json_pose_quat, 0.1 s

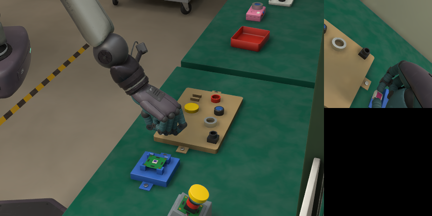R 506 -228 848, 0 0 -100, 91 -41 0, 4, tips 18 33 106, 18 59 108, 6 45 63, -10 42 57, -22 41 52. Camera 471 -1248 1577, 2 84 -54, 100 -5 -3
{"arm": {"position": [0.506, -0.228, 0.848], "rotation": [0.000, -0.839, -0.544, -0.001], "gripper": 0.004, "thumb": [0.018, 0.033, 0.106], "index": [0.018, 0.059, 0.108], "middle": [0.006, 0.045, 0.063], "ring": [-0.010, 0.042, 0.057], "little": [-0.022, 0.041, 0.052]}}

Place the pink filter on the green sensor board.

{"arm": {"position": [0.488, -0.279, 0.844], "rotation": [0.000, -0.839, -0.544, -0.002], "gripper": 0.000, "thumb": [0.018, 0.038, 0.103], "index": [0.019, 0.053, 0.104], "little": [-0.022, 0.042, 0.051]}}
